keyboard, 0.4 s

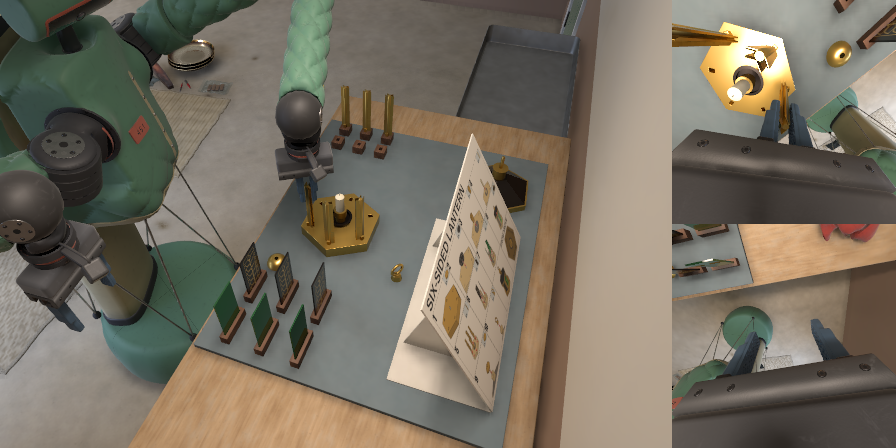R -393 644 422, 0 100 0, -30 0 -96, 72. L -87 781 771, 0 100 0, -99 0 -17, 13. Base. Camera 918, -3 75 66, 100 3 0

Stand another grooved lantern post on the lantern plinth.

L> f1 z15
